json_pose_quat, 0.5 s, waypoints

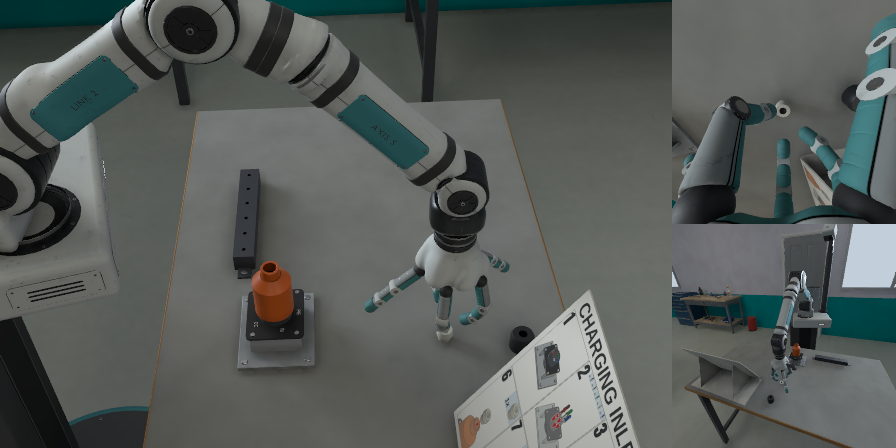R 630 -177 73, 0 0 -100, 7 -100 0, 40, tips 0 -28 147, 113 -36 129, 16 22 147, -17 23 147, -113 -37 129. Base. Camera 262 -932 1035, 18 70 -69, 96 -28 -3
{"arm": {"position": [0.630, -0.177, 0.073], "rotation": [0.001, -0.999, -0.035, -0.001], "gripper": 0.040, "thumb": [0.000, -0.028, 0.147], "index": [0.113, -0.036, 0.129], "middle": [0.016, 0.022, 0.147], "ring": [-0.017, 0.023, 0.147], "little": [-0.113, -0.037, 0.129]}, "base": [0.000, 0.000, 0.000]}

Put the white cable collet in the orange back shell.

{"arm": {"position": [0.629, -0.176, 0.026], "rotation": [-0.001, -0.999, -0.033, -0.002], "gripper": 0.041, "index": [0.112, -0.036, 0.130], "middle": [0.016, 0.022, 0.146], "ring": [-0.016, 0.022, 0.146], "little": [-0.113, -0.036, 0.129]}}
